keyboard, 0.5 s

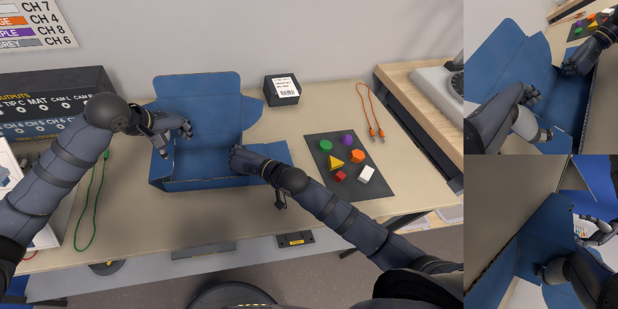R 21 564 428, -13 36 93, -99 0 -14, 0, tips 16 39 124, 17 52 125, 6 45 63, -10 43 56, -22 42 51. L -148 476 377, 0 100 1, -58 1 -81, 65, tips 15 -7 124, 21 -87 125, 4 -87 125, -13 -87 122, -27 -90 109. Camera 616, 0 81 59, 100 0 0

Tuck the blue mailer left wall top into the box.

L> d13 f15 w1 q19 l1
